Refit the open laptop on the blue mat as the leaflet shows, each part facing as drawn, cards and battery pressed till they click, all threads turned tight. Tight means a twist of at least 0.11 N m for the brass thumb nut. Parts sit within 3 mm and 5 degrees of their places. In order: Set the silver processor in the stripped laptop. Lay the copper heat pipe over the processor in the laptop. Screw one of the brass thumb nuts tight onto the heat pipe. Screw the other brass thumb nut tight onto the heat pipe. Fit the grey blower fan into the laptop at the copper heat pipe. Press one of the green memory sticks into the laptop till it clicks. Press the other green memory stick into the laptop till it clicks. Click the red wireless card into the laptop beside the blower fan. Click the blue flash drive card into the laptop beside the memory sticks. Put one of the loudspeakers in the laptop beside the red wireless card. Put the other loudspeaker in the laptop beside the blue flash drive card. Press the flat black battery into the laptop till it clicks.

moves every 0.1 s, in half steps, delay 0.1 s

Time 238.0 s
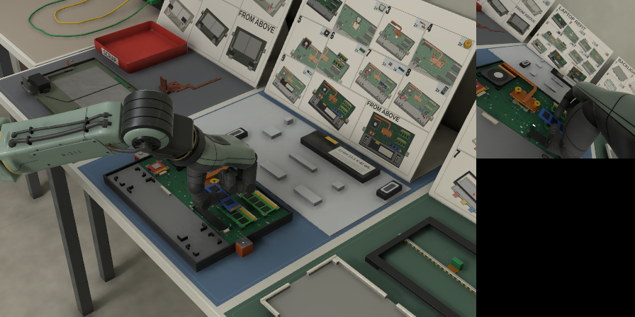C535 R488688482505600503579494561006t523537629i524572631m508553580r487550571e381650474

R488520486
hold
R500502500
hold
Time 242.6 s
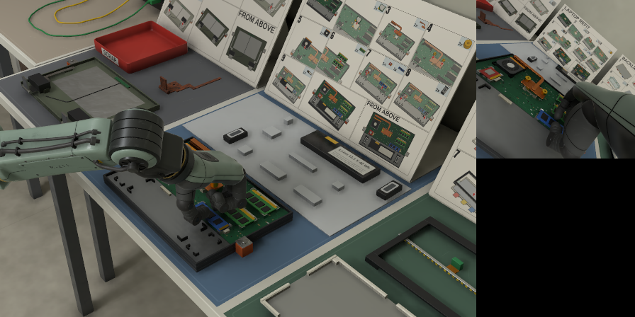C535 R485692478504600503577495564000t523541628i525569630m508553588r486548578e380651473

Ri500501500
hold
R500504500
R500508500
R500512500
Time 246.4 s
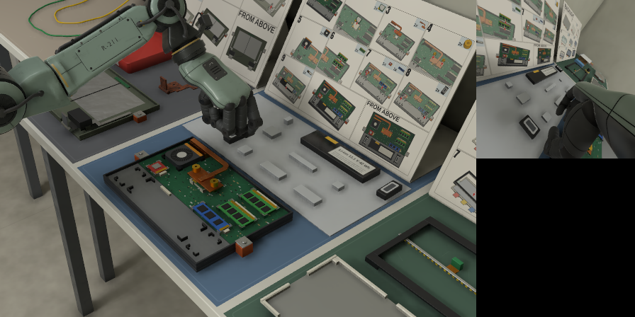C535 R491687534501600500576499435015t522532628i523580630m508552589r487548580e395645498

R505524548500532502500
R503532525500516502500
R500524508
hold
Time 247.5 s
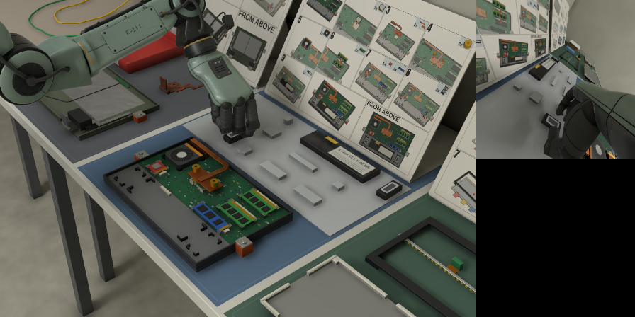C535 R492693543500600500561500421015t522532628i523580630m508552589r487548580e404638510

R502508498
R504514499500502498500
R504514499
R502512500
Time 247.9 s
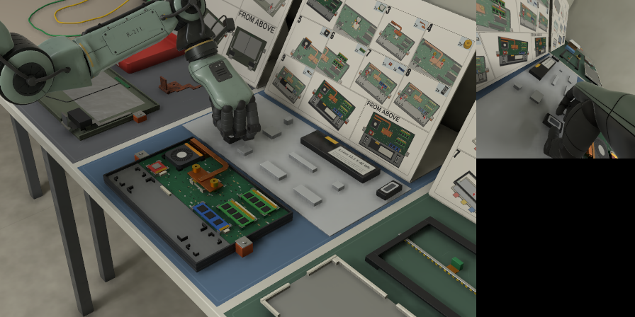C535 R493695543500600500561500420015t522532628i523580630m508552589r487548580e405638510

R500510500
R498508500
hold
hold
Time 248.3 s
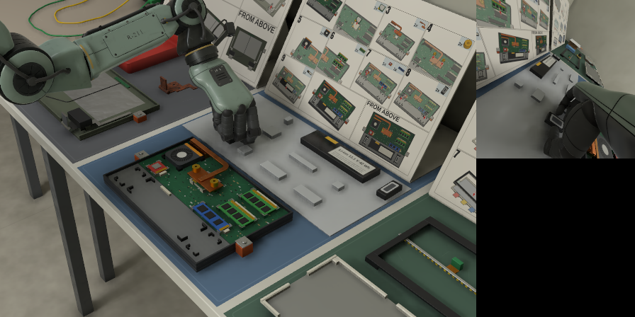C535 R493697543500600500560500420015t522532628i523580630m508552589r487548580e405638510

Rt500501500i500499500
Rt500505500i501495500
hold
Ri500495500
Rt500502500i500495500
Rt500497500i500499500
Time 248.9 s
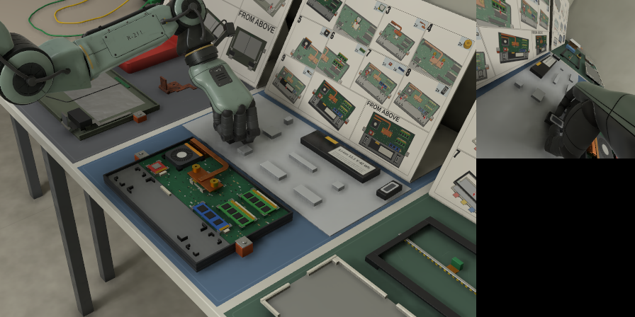C535 R493697543500600500561500420008t522536629i524576630m508552589r487548580e405638510

Rt500500499i500498499m500500499r500500499
Rt501505497i501495497m500500496r500500496
Rt501507497i501493496
Ri501494497m500500496r500500496
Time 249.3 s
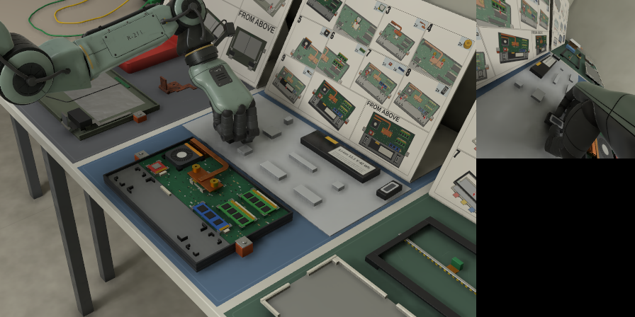C535 R493697543500600500560500420007t522537628i524573630m508552587r487548577e405638510

Rt500507498i501492497m500500496r500500497
Rm500500496r500500497
Rt500508498m500500496r500500497
R500496500i502491496m500500496r500501497
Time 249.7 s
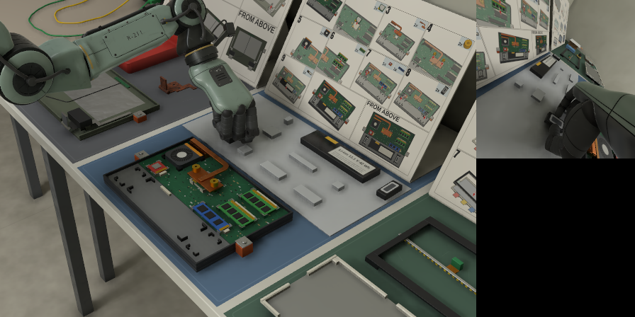C535 R493697543500600500561500420007t522537628i524573630m508552582r487548573e405638510

R498480498
R491462492t501508497m500501497r500501497
R466456475
R439464458
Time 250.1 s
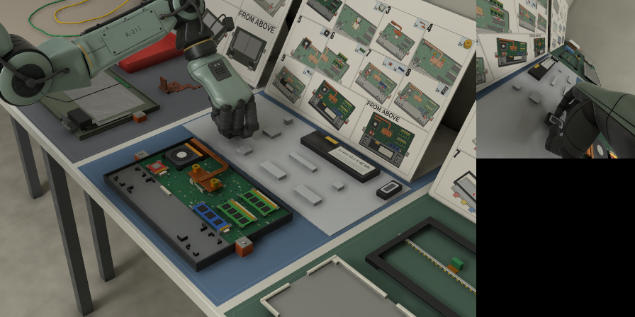C535 R492693542501600500561500420006t522537628i524573630m508553578r487549570e404639509

R421480446m500501499r500502499
R415494441500500502500
R414500437
R414502437
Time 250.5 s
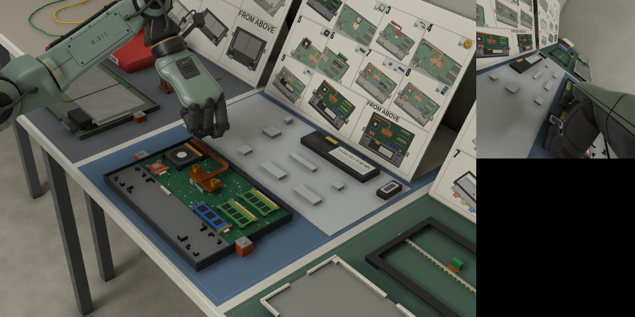C535 R477687531501600501561500421007t523537628i525573630m508554576r487551568e390646498

R412502439
R412502439
R415506441
R423510447
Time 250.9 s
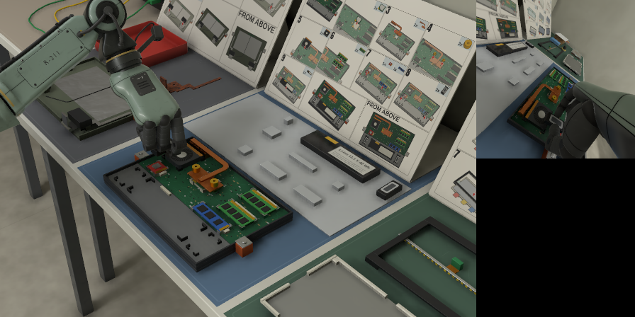C535 R458687517501600501561500421007t523537628i525573630m508554576r487551568e373651484

R442520461
R466528475
R486520489
R496508497
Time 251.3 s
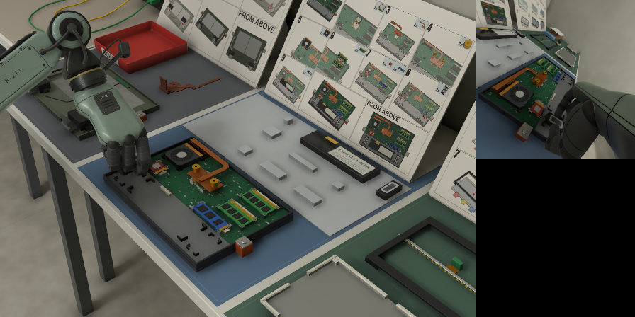C535 R445691508500600500561500421007t523537628i525573630m508554576r487551568e361652473

hold
hold
hold
hold
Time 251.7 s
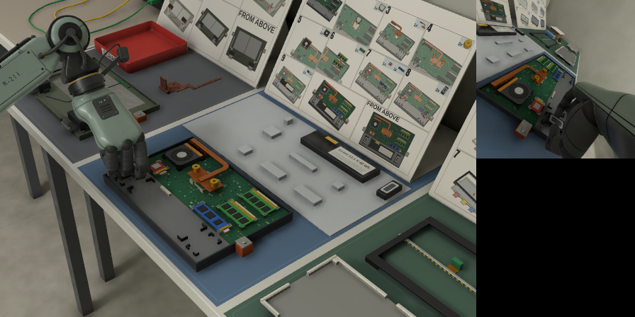C535 R445692508500600500561500420007t523537628i525573630m508554576r487551568e361651472

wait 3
R500500498
R503504496500502500500
R503508496
R502510498
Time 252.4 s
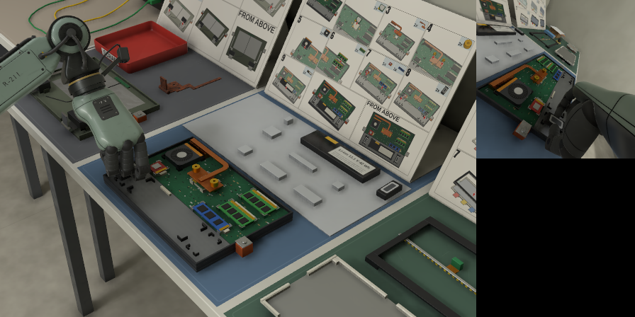C535 R445693508500600500560500420007t523537628i525573630m508554576r487551568e361651473

R500510500
Rt501506497i501494497
Rt500502499i500498499
Rt500499500i500501500
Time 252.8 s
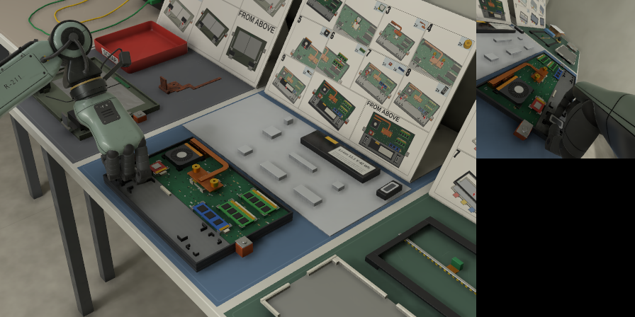C535 R445694508500600500560500420007t523537628i525573630m508554576r487551568e361651472

hold
Rt500499500i500501500
Rt500499500i500501500
Rt500496501i500503500
hold
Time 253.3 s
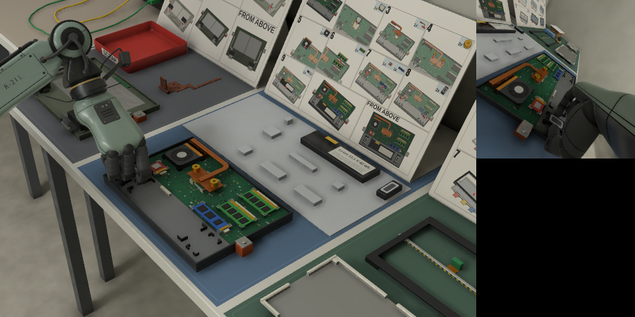C535 R445694508500600500560500420010t523535628i524575631m508554576r487551568e361651472

Rt500498500i500503500m500499502r500499502
Rt500501500i499502500m500499506r500498505
Rr500498505
Rm500499507r500499506
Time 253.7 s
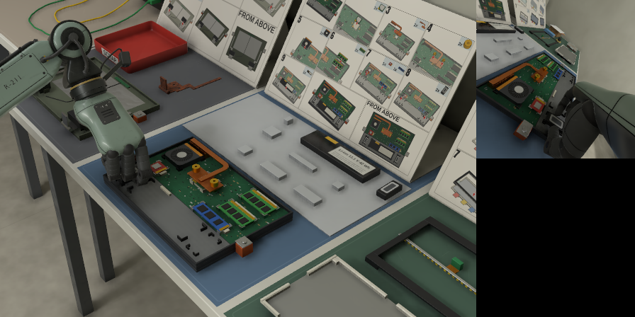C535 R445694508500600500560500420013t523533629i524579631m508553581r487549572e361651472

Rm500499506r500499505
Rm500500505r500499505
Rm499500504
R502496500t500499500i500502500r500500502
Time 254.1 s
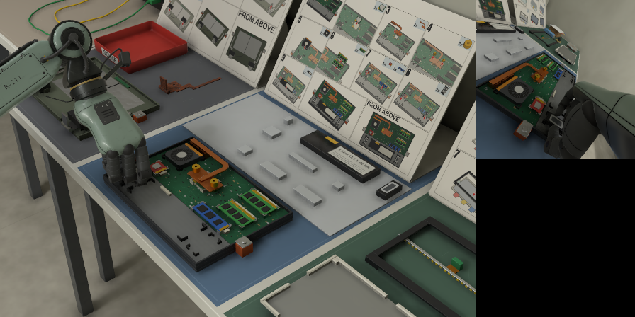C535 R445694508500600500560500420013t523533629i523579631m508552587r487548578e361651472

R508476500
R523458498500500498500
R554464494503500496500
R585478492505498495500
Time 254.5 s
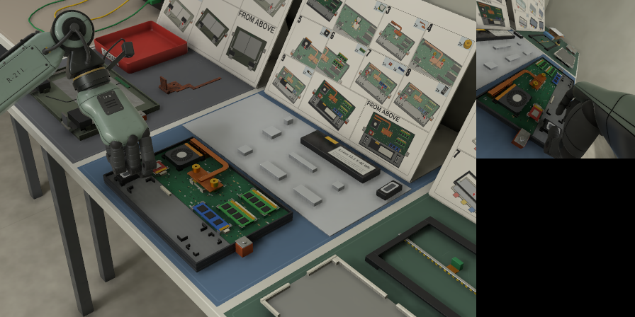C535 R449688507501600501560500420014t522533629i523581631m507552589r487548579e362652474

R598492490503498494500
R601498491503498494500
R601500491503498493500
R602500489503498493500
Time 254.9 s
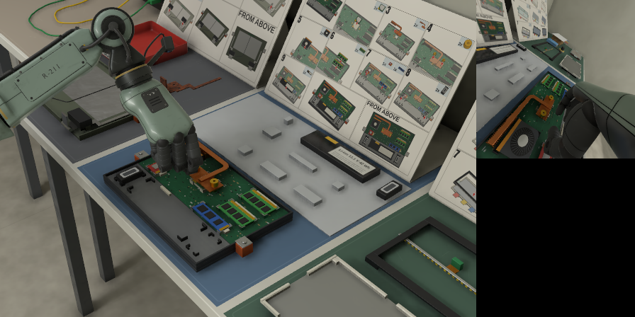C535 R471687506504600504561501421014t522533629i523581631m507552589r487548579e373651481

R601500491503498493500
R601500491503498493500
R601500491504498491500
R601500491506498491500
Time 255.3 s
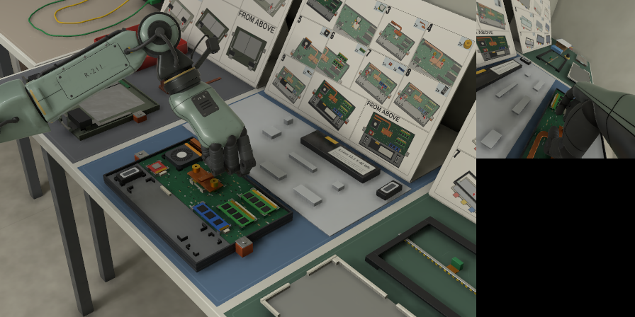C535 R493687504508599507562501422014t522533629i523581631m507552589r487548579e387649487

R601498491505498493500
R595498492503498493500
R558500493
R519500497
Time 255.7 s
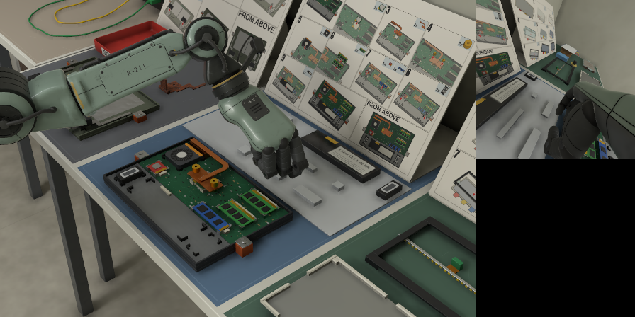C535 R514687502512599510564501423014t522533629i523581631m507552589r487548579e403644490

hold
R498500502
hold
hold
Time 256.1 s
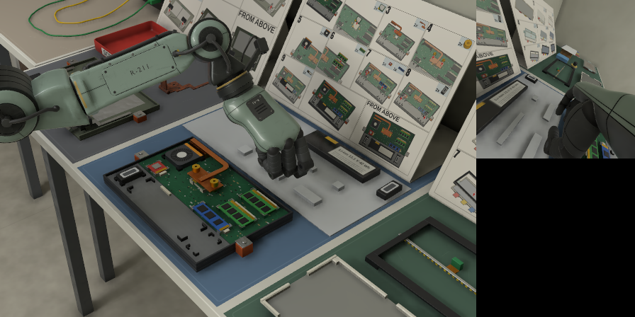C535 R515687502513599510563500423014t522533629i523581631m507552589r487548579e404643490

hold
R500502500
hold
hold
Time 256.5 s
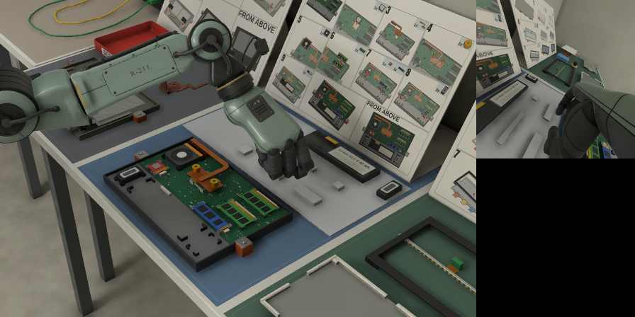C535 R515687502513599510563500423014t522533629i523581631m507552589r487548579e404643490

hold
R500498500
Re502510500
Re504520501
Re506526501
Re506528501
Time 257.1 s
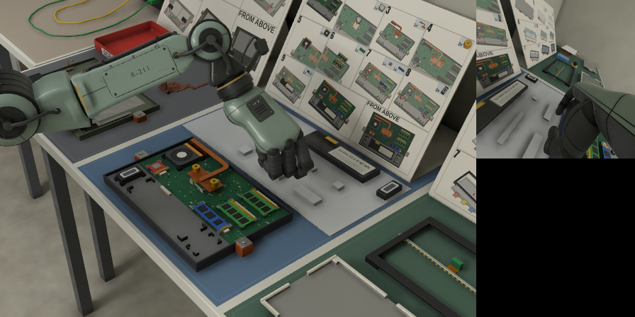C535 R515687502513599510563500423014t522533629i523581631m507552589r487548579e404645490

Re508532501
Re509534504
Re509530504
Re507526503
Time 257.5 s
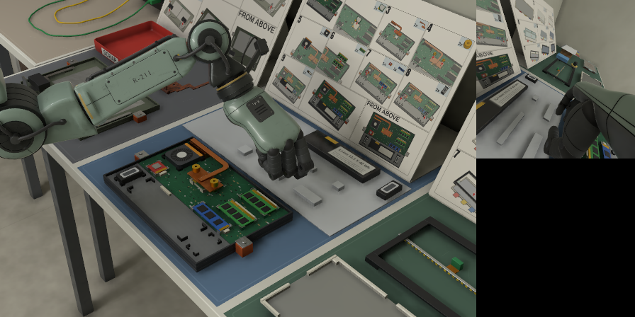C535 R515687502513599510563500423014t522533629i523581631m507552589r487548579e406652490

Re506520501
R500502500
Re502506500
hold
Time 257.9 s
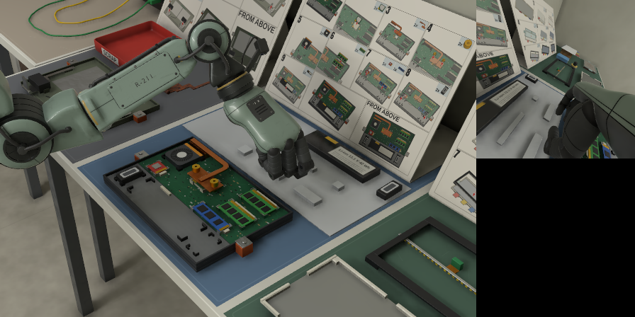C535 R515687502513599510563500423014t522533629i523581631m507552589r487548579e407657491

hold
hold
hold
R523496498502500498500
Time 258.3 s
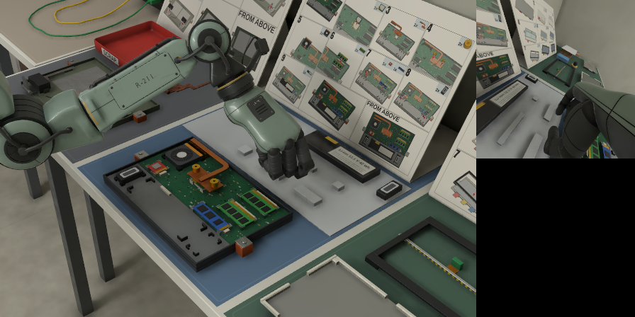C535 R515687502513599510563500423014t522533629i523581631m507552589r487548579e407657491

R548492495
R571492493503500496500
R583496493503498494500
R589498490505498495500
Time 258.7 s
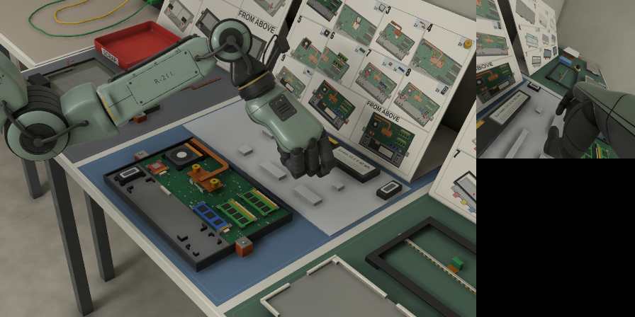C535 R527686501515598512564500423015t522533629i523581631m507552589r487548579e414653491

R589498490505498495500
R591500491503500493500
R589502490503500493500
R581510491505498493500
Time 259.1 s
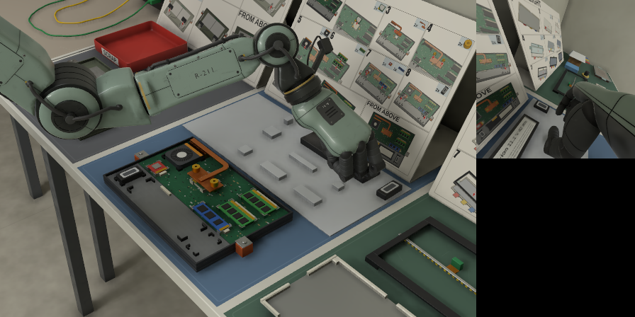C535 R547686499517597516565501424015t522533629i523581631m507552589r487548579e429643492

R569518493
R548528495503500494500
R527534497
R510526500
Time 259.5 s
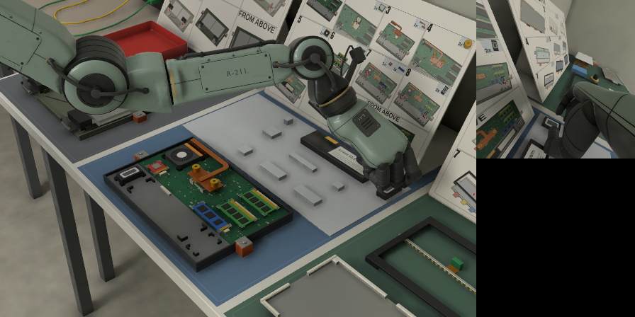C535 R561691498520596518565501424015t522533629i523581631m507552589r487548579e441632492

R504508501
hold
hold
hold
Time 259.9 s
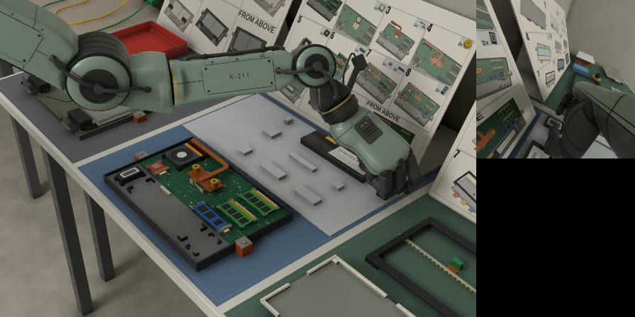C535 R561693498521596519565501424015t522533629i523581631m507552589r487548579e443630492

hold
hold
R500498500
hold
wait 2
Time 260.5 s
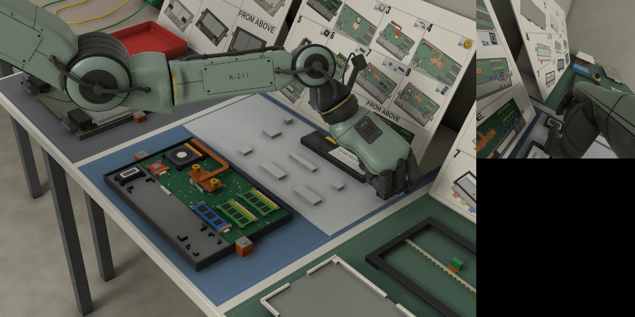C535 R561693498521596519565501424015t522533629i523581631m507552589r487548579e442631492

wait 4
R502506498
R503512496498502500500
R502514498
R500512500
R500510500
